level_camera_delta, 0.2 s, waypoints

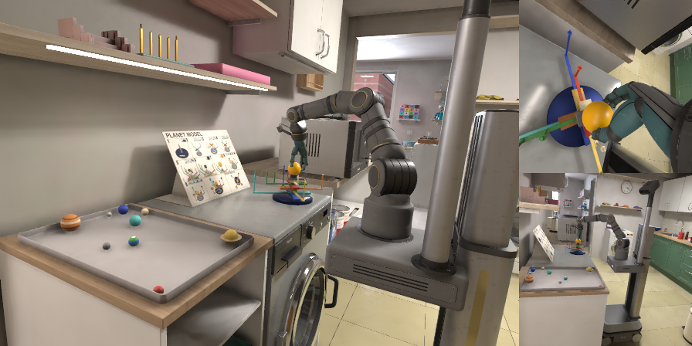R 160 206 1286, -29 93 -23, 72 37 58, 44, tips 6 11 104, 17 68 105, 3 67 105. Base. Camera 348, 1 18 98, 100 -5 0

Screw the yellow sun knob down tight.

R497500501500506500485t521534490i499480496m500490498
